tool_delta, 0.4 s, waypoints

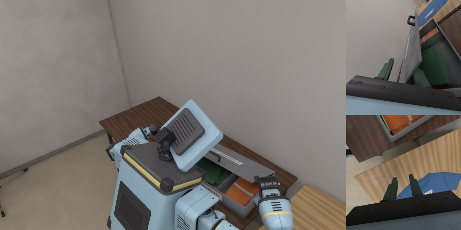R 345 996 706, 15 97 17, 88 -21 43, 30. L -29 1004 1301, 92 18 -34, -30 89 -35, 50. Base. Camera 1267, -5 53 85, 100 9 0

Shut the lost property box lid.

R500500500500500500500 L500547500497496517499 B500500500
